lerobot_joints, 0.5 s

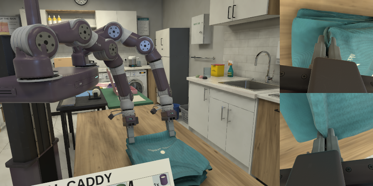R joints -63 77 24 58 -25 37 62, 285 129 895, 13 -32 -94, 38 -86 34, 7. L joints 13 70 33 61 60 23 -48, 486 212 897, 14 -32 -94, 36 -87 35, 9. Torso joints 950. Base. Camera 449 -759 1346, -12 97 -22, 99 12 -4
{"right_j1.pos": -63.4, "right_j2.pos": 76.7, "right_j3.pos": 23.9, "right_j4.pos": 58.3, "right_j5.pos": -25.1, "right_j6.pos": 37.5, "right_j7.pos": 62.0, "right_grip.pos": 8, "left_j1.pos": 13.3, "left_j2.pos": 69.8, "left_j3.pos": 33.2, "left_j4.pos": 61.2, "left_j5.pos": 60.4, "left_j6.pos": 23.0, "left_j7.pos": -48.1, "left_grip.pos": 9, "t1.pos": 949.6, "forward.pos": 0.0, "left.pos": 0.0, "turn_left.pos": 0.0}

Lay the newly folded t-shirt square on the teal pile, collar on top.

{"right_j1.pos": -64.8, "right_j2.pos": 80.4, "right_j3.pos": 21.6, "right_j4.pos": 54.6, "right_j5.pos": -23.2, "right_j6.pos": 39.8, "right_j7.pos": 61.1, "right_grip.pos": 6, "left_j1.pos": 15.3, "left_j2.pos": 71.2, "left_j3.pos": 33.4, "left_j4.pos": 59.9, "left_j5.pos": 59.7, "left_j6.pos": 23.2, "left_j7.pos": -49.5, "left_grip.pos": 5, "t1.pos": 949.5, "forward.pos": 0.1, "left.pos": -0.1, "turn_left.pos": 0.0}
